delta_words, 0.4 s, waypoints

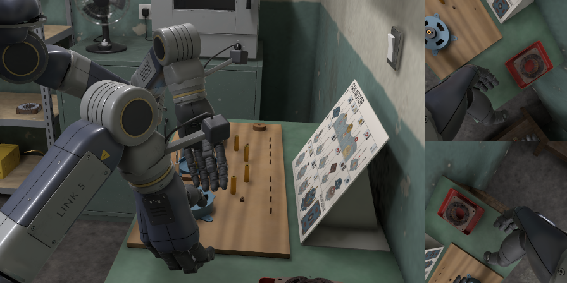R -8 396 618, 33 57 75, 10 77 -63, 56, tips 15 11 124, 21 82 125, 4 82 125, -13 82 121, -27 84 110. L 11 394 783, 15 58 -80, -23 -76 -60, 56, tips 15 -11 124, 21 -82 125, 4 -82 125, -12 -83 122, -27 -85 109. Base. Camera 643, 1 39 92, 100 -2 0

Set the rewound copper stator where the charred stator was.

R near 1 close 1t500500500i500500500m500500500r500499500l500500500 L near 1 close 1t500500500i500500500m500501500r499500500l500500500 B496521500
